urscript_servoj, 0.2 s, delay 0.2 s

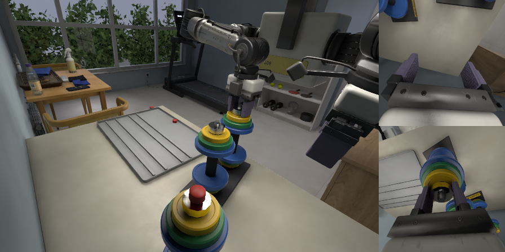R joints 98 5 -101 89 98 -80 86, 483 82 243, 0 0 -100, 6 100 0, 43. L joints 101 50 -98 78 105 -86 -54, 607 348 309, 2 -17 -98, -99 -14 0, 94. Torso joints 382. Base. Camera 977 397 479, -59 -65 -48, -76 65 6
servoj([1.7118, 0.0787, -1.7585, 1.5551, 1.7165, -1.3979, 1.5069]) # right
rq_move(138) # right
servoj([1.7639, 0.8717, -1.7178, 1.3622, 1.8346, -1.4995, -0.9474]) # left
rq_move(0) # left
set_torso([0.382])
set_base([0.000, 0.000, 0.0000])

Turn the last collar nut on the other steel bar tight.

servoj([1.7441, 0.0750, -1.7979, 1.5619, 1.7474, -1.3613, 2.3655]) # right
rq_move(108) # right
servoj([1.7649, 0.8719, -1.7176, 1.3629, 1.8352, -1.5009, -0.9465]) # left
set_torso([0.381])
